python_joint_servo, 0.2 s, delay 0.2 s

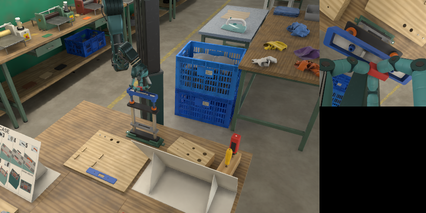R joints -87 0 139 29 -104 154, 37 290 373, -4 2 -100, 64 -76 -4, 16, tips 0 -15 135, 15 9 136, -14 8 136. Torso joints 833. Base. Camera 423 1502 1166, -31 -75 -59, -92 39 -2
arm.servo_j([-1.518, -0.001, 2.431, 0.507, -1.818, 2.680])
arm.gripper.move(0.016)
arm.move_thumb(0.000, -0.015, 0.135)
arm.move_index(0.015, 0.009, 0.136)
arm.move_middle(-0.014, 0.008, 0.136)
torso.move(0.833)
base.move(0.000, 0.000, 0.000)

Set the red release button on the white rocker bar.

arm.servo_j([-1.515, -0.004, 2.372, 0.529, -1.740, 2.667])
arm.gripper.move(0.000)
arm.move_index(0.011, 0.006, 0.134)
arm.move_middle(-0.010, 0.007, 0.134)
